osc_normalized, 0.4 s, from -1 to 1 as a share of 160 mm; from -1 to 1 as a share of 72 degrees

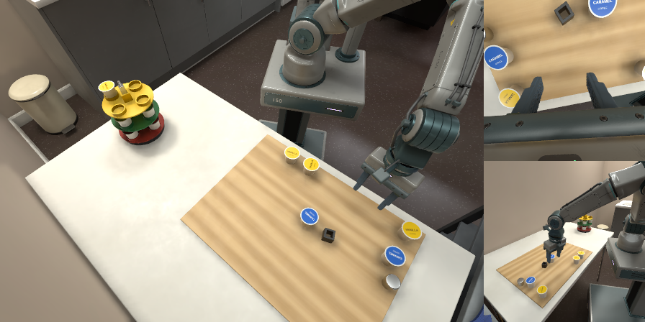R 512 226 143, 14 -10 -98, -56 -83 1, 60. Base. Camera 862 5 743, -52 -16 -84, -26 97 -3

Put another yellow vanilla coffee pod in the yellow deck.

[0.113, 0.552, -0.135, -0.012, -0.016, 0.008, -0.10, 0.000, 0.000, 0.000]
